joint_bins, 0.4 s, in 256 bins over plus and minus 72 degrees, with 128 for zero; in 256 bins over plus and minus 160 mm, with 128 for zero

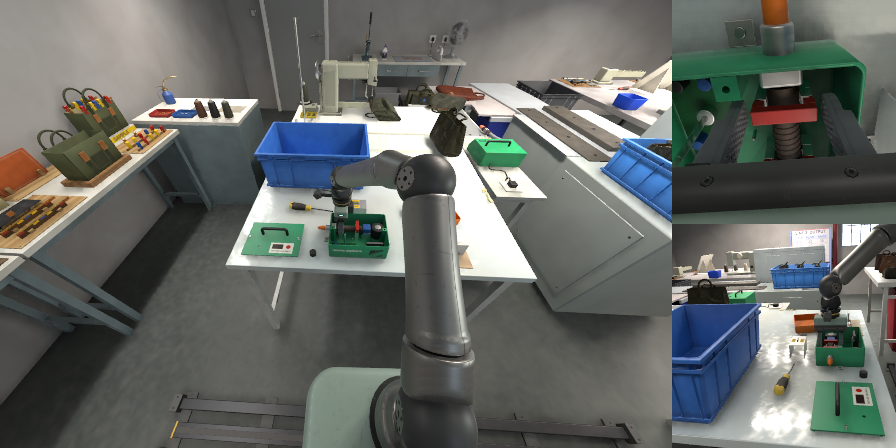R joints 4 50 28 82 -26 55 -57, 628 147 57, 0 0 -100, 100 -2 0, 60. Torso joints 451. Base. Camera 13 152 703, 69 2 -72, 2 -100 0

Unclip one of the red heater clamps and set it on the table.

128 128 128 128 128 128 128 91 128 128 128 128
